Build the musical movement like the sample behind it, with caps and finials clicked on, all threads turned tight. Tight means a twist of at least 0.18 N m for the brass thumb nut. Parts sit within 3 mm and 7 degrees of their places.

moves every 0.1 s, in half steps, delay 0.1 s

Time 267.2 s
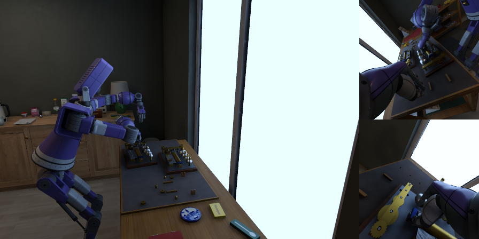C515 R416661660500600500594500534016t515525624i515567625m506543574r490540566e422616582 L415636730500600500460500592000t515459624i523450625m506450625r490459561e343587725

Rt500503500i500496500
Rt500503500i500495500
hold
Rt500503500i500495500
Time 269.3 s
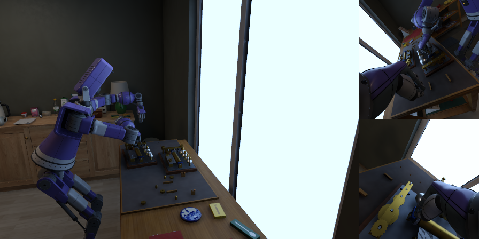C515 R416663660500600500594500534000t515539624i517550625m506544571r490540562e422617581 L415636730500600500460500592000t515459624i523450625m506450625r490459561e343587725

R500518500i501497499
R501524498t501511497i501491497r500500499
R501528498t502517494i502486494m500500498r500501498
R501530498i502485494m500500497r500500497
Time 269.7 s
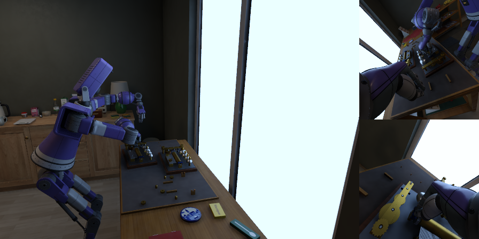C515 R416664660500600501594500534000t514540624i517550625m506544569r490541561e422618581 L415636729500600500460500592000t515459624i523450625m506450625r490459561e343587725

hold
Rm500500497r500501497
Rt503506499i496497499m500501498r500501498
R508528497m500500501r500500501
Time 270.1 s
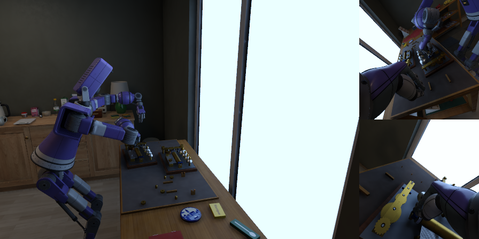C515 R415664660499600501594500534000t512542623i522545624m506544565r490542558e421618581 L415636729500600500460500592000t515459624i523450625m506450625r490459561e343587725

Rt504505499i496499499m500500503r500499503
Rt504510497i500491497
Rt505515495i502486495m500501500r499500500
R507526494m500500497r500501498
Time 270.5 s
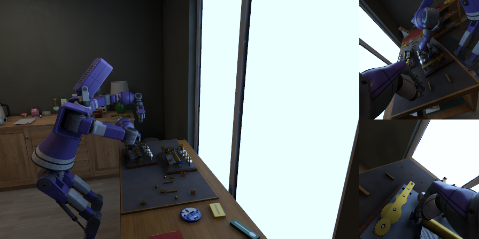C515 R415664661499600501594500534000t511541624i517549625m506544568r490541560e421618581 L415636729500600500460500592000t515459624i523450625m506450625r490459561e343587725

R507520494t505511497i501491497r500501497
R508506493t504501500i500502501m500500501r500500501
R508486493t504501500i500504501m500500505r500499504e508484497
R506468492499492497500t504503499i501500500m500500506r500498506
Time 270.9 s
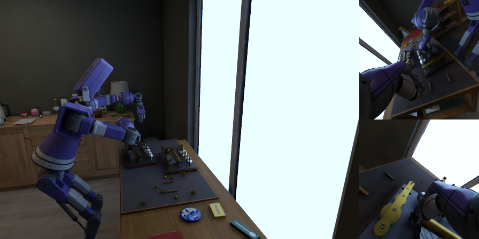C515 R416664660499600500594501534000t510541624i517549625m506544566r490542558e421618581 L415637730500600500460500592000t515459624i523450625m506450625r490459561e343587725

R502462490501482498500t504502499i501500500m500500503r500499503
R504472486500476500500t503501500i500503501m500500502r500500502
R506486483500468500500t503501500i500502501m500500502r500500502
R507494481500464500500t503503499i500501500
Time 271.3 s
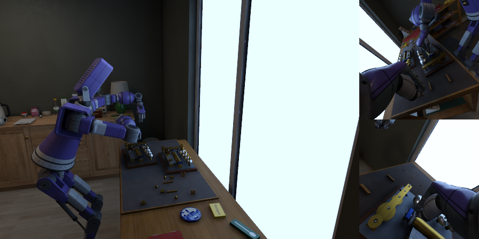C515 R417657658500600500588500547000t511540624i518550625m506544571r490541563e425613577 L415636730500600500460500592000t515459624i523450625m506450625r490459561e343587725

R507496481500462500500t503504499i500498499m500500499r500500499
R507498481500462500500m500500498
R507498481500464500500m500500497r500500497e514482451
R507498481500464500500i501498499r500500498
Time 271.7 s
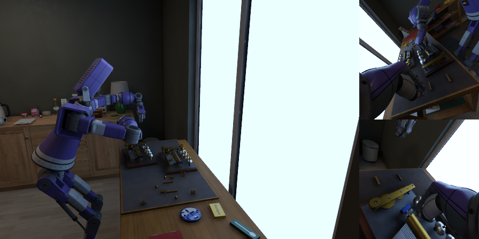C515 R418657653500600500571500570000t511541624i518551625m506544570r490541563e428611566 L415636730500600500460500592000t515459624i523450625m506450625r490459561e343587725

R507496481500462500500t503503499m500500498
R507496481500462500500
R507498481499462502500
R507500481499464502500
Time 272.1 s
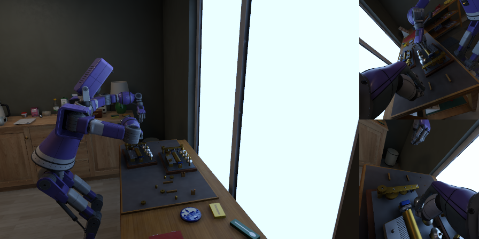C515 R420656649501600500548500588000t512542623i519551625m506544568r490541561e430607556 L415636730500600500460500592000t515459624i523450625m506450625r490459561e343587725

R507498479502462501500
R507498479502462501500r500501499
R507498481500464500500e504476473
R507498481500462500500
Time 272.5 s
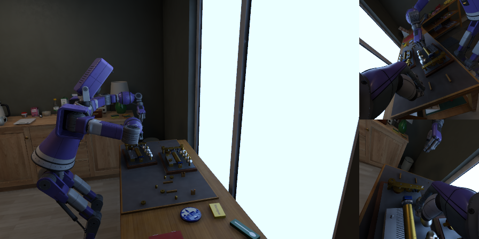C515 R421655645500600501522499598000t512542623i519551625m506544568r490541561e431604548 L415636730500600500460500592000t515459624i523450625m506450625r490459561e343587725

R508500482500462500500t502502499
R507500481500462500500
R507500479500462500500
R507500481500462500500
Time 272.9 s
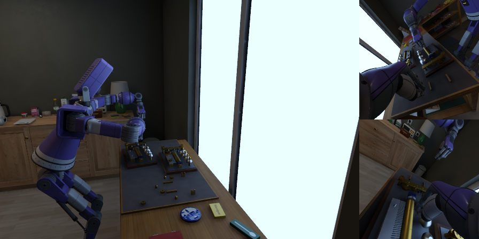C515 R422655641500600501493499600000t512541623i519551625m506544568r490542560e431600543 L415636730500600500460500592000t515459624i523450625m506450625r490459561e343587725

R507500481498462499500
R507500479498462499500
R507502479500462500500
R507502481500460500500
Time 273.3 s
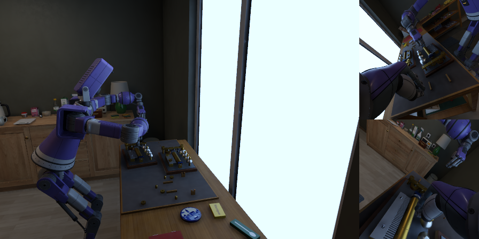C515 R424655636500600500466500594000t512541623i519551625m506544568r490542560e431600541 L415636730500600500460500592000t515459624i523450625m506450625r490459561e343587725

R507502481500460500500
R507502481500462500500
R507502481500464500500
R507502481498462499500e502498514
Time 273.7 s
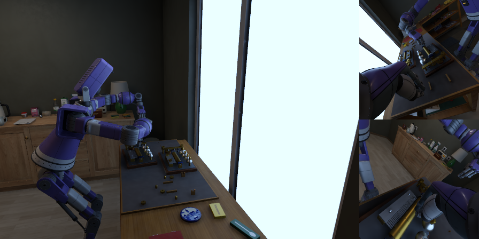C515 R425655632500600501440499580000t512541623i519551625m506544568r490542560e431603542 L415636730500600500460500592000t515459624i523450625m506450625r490459561e343587725

R507502481498462499500e503496517
R507502481500462500500e501500516
R507504481500462500500
R507504481500462500500
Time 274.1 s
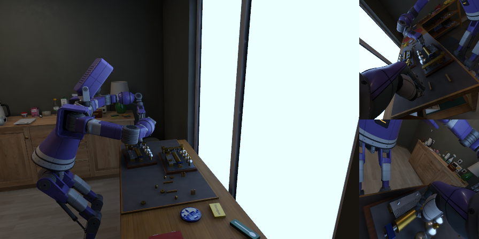C515 R427656628500600501420499559000t512541623i519551625m506544568r490542560e431603545 L415636730500600500460500592000t515459624i523450625m506450625r490459561e343587725

R507504481498462499500
R507504481498462499500
R507504481500462500500
R507504481500464500500
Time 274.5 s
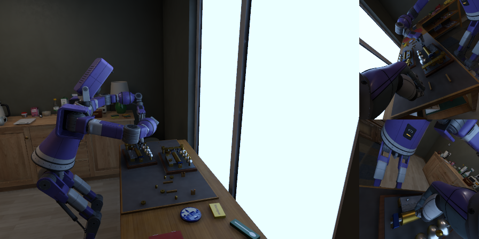C515 R428657623500600501406500534000t512541623i519551625m506544568r490542560e431604549 L415637730500600500460500592000t515459624i523450625m506450625r490459561e343587725

R507504481498464499500e502490519
R507504481498462499500
R507504481500462500500
R507504481500462500500
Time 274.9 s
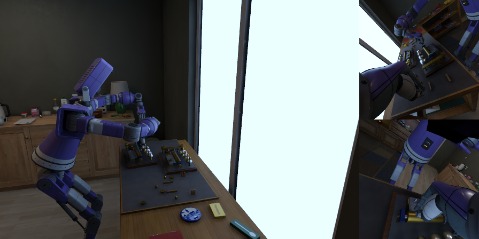C515 R430658619500600501400500506000t512541623i519551625m506544568r490542560e431603553 L415636730500600500460500592000t515459624i523450625m506450625r490459561e343587725

R507506481498464499500t502502499i500499499
R507506481498464499500i500499500
R506508483500464500500
R507514485500472500500
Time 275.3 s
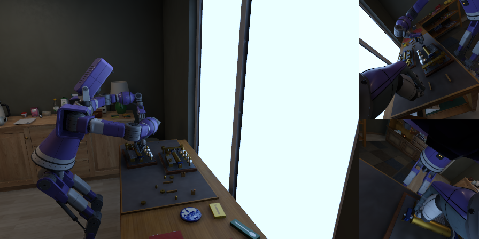C515 R431659615500600500402500478000t512542623i519551625m506544568r490542560e431603556 L415636730500600500460500592000t515459624i523450625m506450625r490459561e343587725

R504524491498482499500e498502508
R501526494498490499500i500498499
R501524498
R500522500
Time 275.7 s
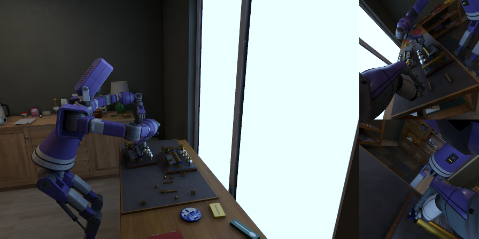C515 R432664613500600500406500466000t512541623i519551625m506544568r490542560e431604558 L415637730500600500460500592000t515459624i523450625m506450625r490459561e343587725

R500522500
R500526500t503507498i501493497
R502528501t503514496i501488496m500500498r500500499
Ri501488495m500500497r500501497
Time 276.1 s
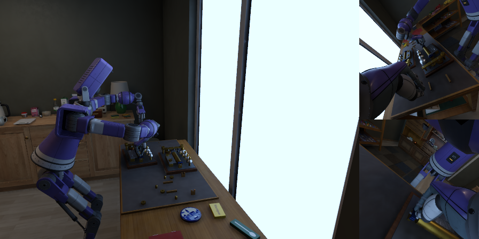C515 R431665613500600500406500466000t513541623i520550625m506544568r490542560e431605559 L415636729500600500460500592000t515459624i523450625m506450625r490459561e343587725

Rt503514496
R504530495500500500500i498489495m500500497r500501497
Rt502511496i497491496
Rt503512496i496491496m500501498
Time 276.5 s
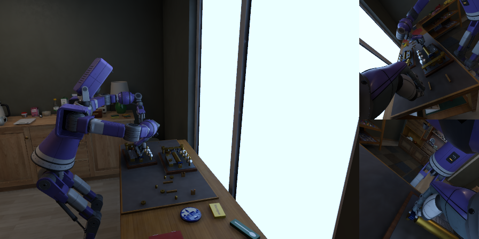C515 R431665614500600500406500466000t512544623i523547624m506544564r490543557e431605559 L415636730500600500460500592000t515459624i523450625m506450625r490459561e343587725

Ri497492496
Ri497490495
R500526500
R499522502
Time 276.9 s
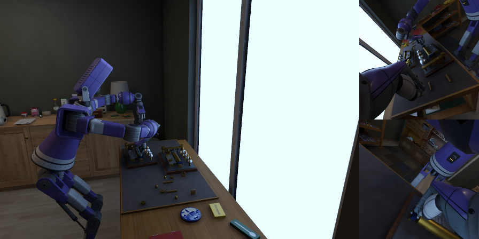C515 R432665613500600500406500466000t508546622i518545623m506545563r490543556e431605559 L415636729500600500460500592000t515459624i523450625m506450625r490459561e343587725

R499512502
R501498498502502501500
R506484487502506501500t508508498i501494498
R514472469500512500500t508497501i500505501m500499504r500499504
R522476448500520500500t507484502i498518502m500500506r500500506e503480442
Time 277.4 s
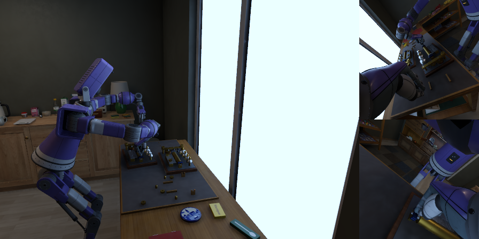C515 R433663612500600500405500468000t508546622i518546624m506545563r490543556e431605556 L416637730500600500460500592000t515459624i523450625m506450625r490459561e343587725

R531490428500528500500t507480502i497522501m500498509r500498509e498486424
R539502416500532500500m500499508e490498416
R539510410499534502500i499510500m500500502e485500418
R541516407499536502500m500500502e481500421
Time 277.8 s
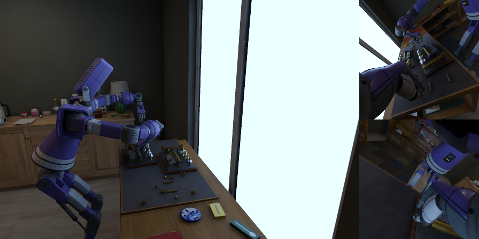C515 R439660598500600501401501486011t514528624i515565625m506543572r490541565e431602541 L416636730500600500460500592000t515459624i523450625m506450625r490459561e343587725

R543518407500538500500m500500501e479500426
R542518409500536500500m500500502
R543518407500536500500
R540518408500536500500
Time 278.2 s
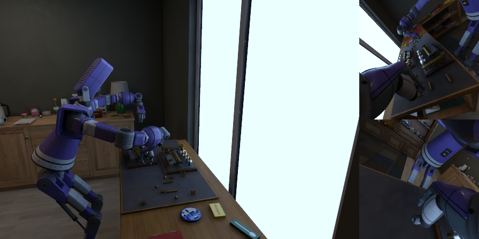C515 R448664577500600501401500515015t515525624i515568626m506543574r490541566e426602525 L415636730500600500460500592000t515459624i523450625m506450625r490459561e343587725

R541518407498536499500
R543518407498534499500e482498467
R541518411500534500500e487496476
R538520418500532500500
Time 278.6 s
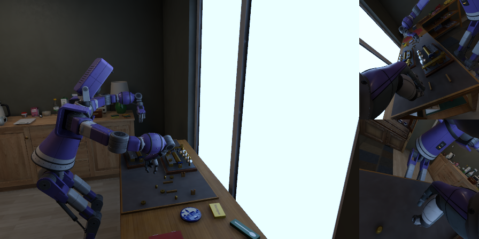C515 R457668557500600500409500541016t515525624i515568626m506543574r490541566e421603515 L415636730500600500460500592000t515459624i523450625m506450625r490459561e343587725

R530520435498526499500
R522518453498518499500
R512514475500510500500
R506510487
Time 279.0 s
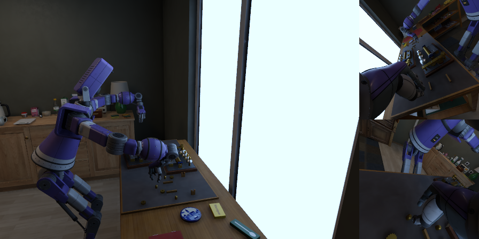C515 R464672542499600500419499558016t515525624i515568626m506543574r490541566e420604514 L416636730500600500460500592000t515459624i523450625m506450625r490459561e343587725

R502504496498502499500
hold
hold
hold
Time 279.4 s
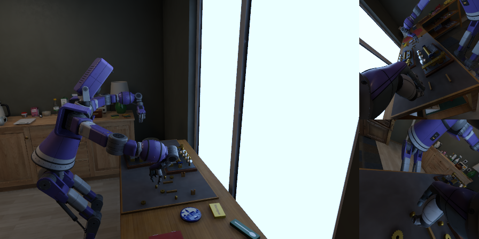C515 R465673540500600500420500560016t515525624i515568626m506543574r490541566e420605514 L415636730500600500460500592000t515459624i523450625m506450625r490459561e343587725

hold
R500508500
R500516500
R500524500501500498500
R500526500
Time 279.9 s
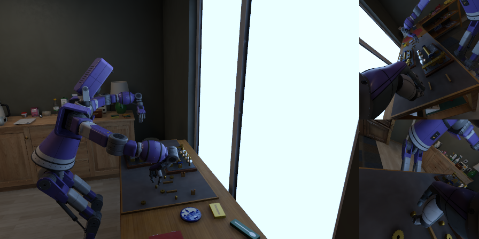C515 R465675540500600500420500560016t515525624i515568626m506543574r490541566e420606514 L415636730500600500460500592000t515459624i523450625m506450625r490459561e343587725

R500522500
R500516500
hold
R500502500
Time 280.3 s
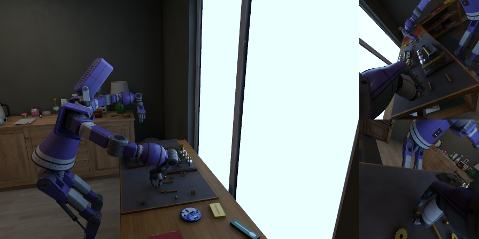C515 R465679540500600500420500560016t515525624i515568626m506543574r490541566e420608516 L416636730500600500460500592000t515459624i523450625m506450625r490459561e343587725

Rt500503500i500496500
Rt500505500i500494500
Ri500494500
Rt500504500i500494500
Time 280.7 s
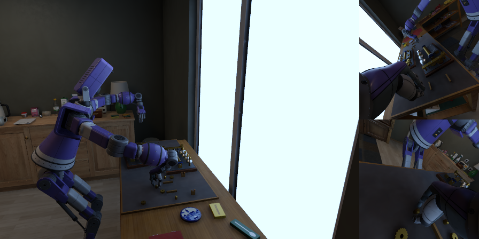C515 R465680540501600500420500560010t515529624i515564626m506543574r490541566e420608516 L415636730500600500460500592000t515459624i523450625m506450625r490459561e343587725

Rt500504500i500494500
Ri501494500
Rt500504500i501493500
Rt500501500i500497499
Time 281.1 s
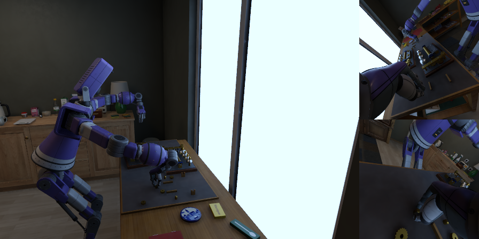C515 R465680540501600500420500560004t515532624i516558626m506544574r490541566e420608516 L415636730500600500460500592000t515459624i523450625m506450625r490459561e343587725

Rt501506498i501493497m500500499r500500499
Rt501511497i502490496m500500497r500500497
Rt501512496i502489496
Rt501512496i502489496m500500497r500500497
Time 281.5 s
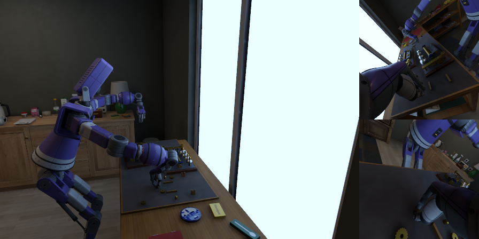C515 R465680540501600500420500560003t515533624i516557626m506544573r490541564e420608516 L416636730500600500460500592000t515459624i523450625m506450625r490459561e343587725

Rm500500497r500500497
Rm500500497
Rm500500497r500500497
R500498500
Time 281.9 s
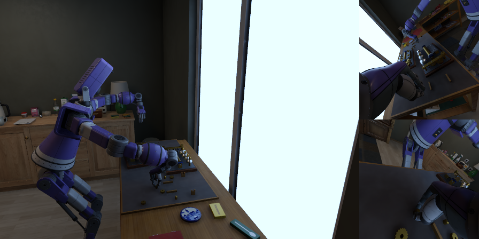C515 R465680540501600500420500560002t515533624i516557626m506544569r490541561e420608516 L415636730500600500460500592000t515459624i523450625m506450625r490459561e343587725

R500490500i501488496m500500497r500501497
R500480500
R498468508500504500500
R495458520500508500500m500500497r500501498
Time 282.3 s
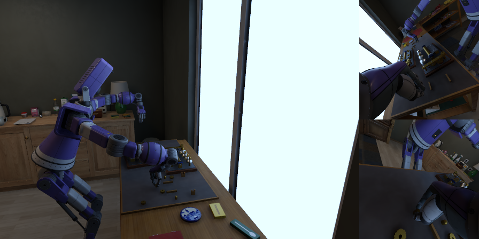C515 R465677540501600500420500560002t515533624i516557626m506544566r490542558e420607515 L416636730500600500460500592000t515459624i523450625m506450625r490459561e343587725

R491456540500518500500e492476474
R488458560502528501500e488478474
R482466578501538503500t502512497m500501498r500501499e487486476
R479474594501546503500e486492478
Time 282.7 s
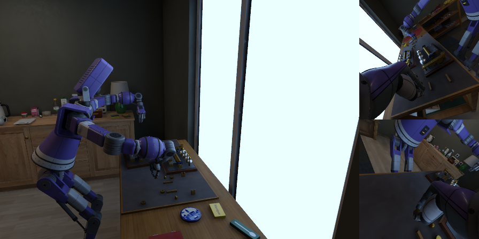C515 R463667551501600500431500572002t515533624i516556626m506544564r490543556e417603510 L415636730500600500460500592000t515459624i523450625m506450625r490459561e343587725

R477478602502548501500e487496481
R478478600503548499500e491494487
R477480602504550502500e494494493
R478480600504548502500e502494501
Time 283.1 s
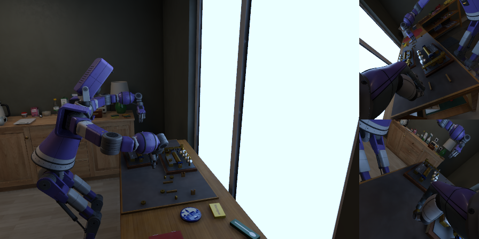C515 R458662572500600500461500592003t515533624i516557626m506545562r490543555e415601506 L415636730500600500460500592000t515459624i523450625m506450625r490459561e343587725

R476480604503550499500e506490505
R478480600503550499500
R477480602503548499500
R476480604502548501500
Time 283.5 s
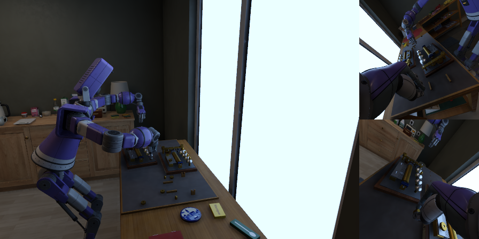C515 R453658594500600501498499600003t515533624i516557626m506545562r490543555e417599507 L415636730500600500460500592000t515459624i523450625m506450625r490459561e343587725

R476482604502550501500
R477488602500550500500
R479494598503548499500
R480498596503548499500e534512584
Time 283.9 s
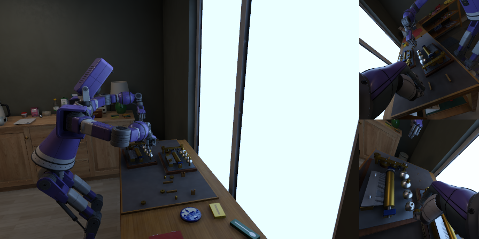C515 R447655617501600501533499594003t515533624i516557626m506545562r490543555e424597519 L415636730500600500460500592000t515459624i523450625m506450625r490459561e343587725

R482504582503542499500e527516581
R487508562503530499500
R491510538503520499500
R496510518500510500500
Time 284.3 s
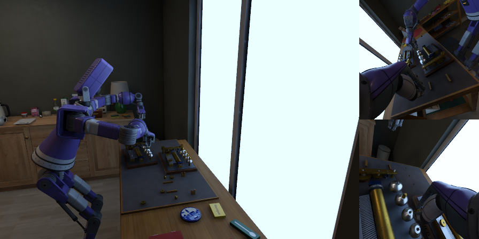C515 R444656633501600503557497582003t515533624i516557626m506545562r490543555e430600535 L415636730500600500460500592000t515459624i523450625m506450625r490459561e343587725

R498506508500504500500
hold
hold
hold
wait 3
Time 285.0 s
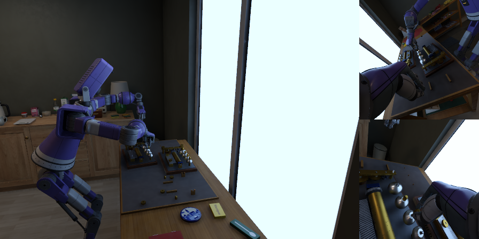C515 R444657635502600503560497580003t515533624i516557626m506545562r490543555e430602538 L415636730500600500460500592000t515459624i523450625m506450625r490459561e343587725

R500504500
R500508500
R500510500
R500512500
R502512501
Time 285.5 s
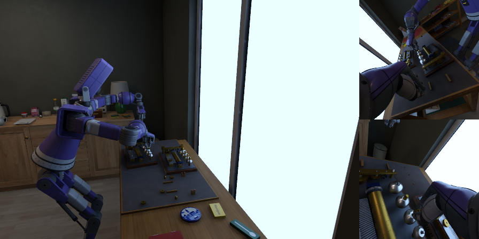C515 R444658635502600503560497580003t515533624i516557626m506545562r490543555e430603538 L415637730500600500460500592000t515459624i523450625m506450625r490459561e343587725

R502508501
R500504500
hold
hold
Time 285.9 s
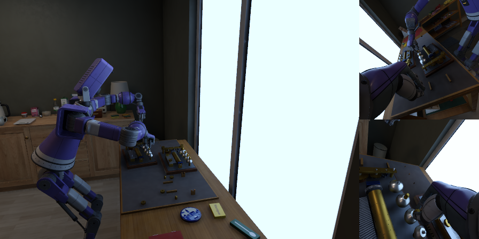C515 R444660635502600503560497580003t515533624i516557626m506545562r490543555e430604538 L415636730500600500460500592000t515459624i523450625m506450625r490459561e343587725

hold
R500504500
R500508500
R500508500
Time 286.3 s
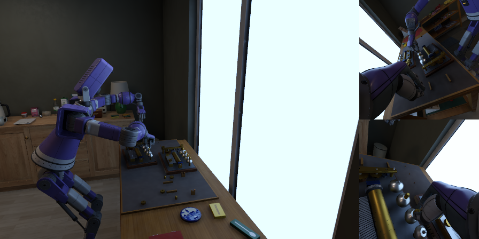C515 R444661635502600503560497580003t515533624i516557626m506545562r490543555e430604538 L415636730500600500460500592000t515459624i523450625m506450625r490459561e343587725

R500508500
hold
hold
R501502498
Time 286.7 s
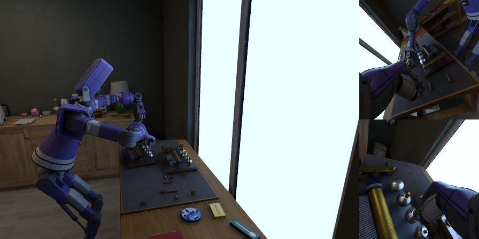C515 R444662635502600503560497580003t515533624i516557626m506545562r490543555e429605538 L415636730500600500460500592000t515459624i523450625m506450625r490459561e343587725

hold
hold
Rt500508497i501491497
Rt500503499i500497499
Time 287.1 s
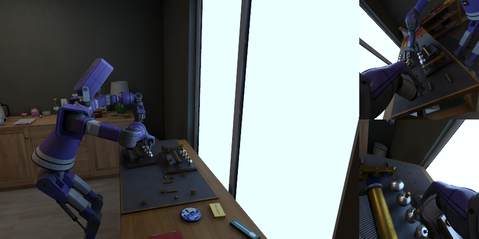C515 R444662635502600503560497580003t516533624i516557626m506545562r490543555e429605538 L415636730500600500460500592000t515459624i523450625m506450625r490459561e343587725

Rt500499500i500501500
Rt500499500i500501500
Rt500498500i500502500
Rt500498500i500502500
Rt500494500i499507499m500500502r500499502
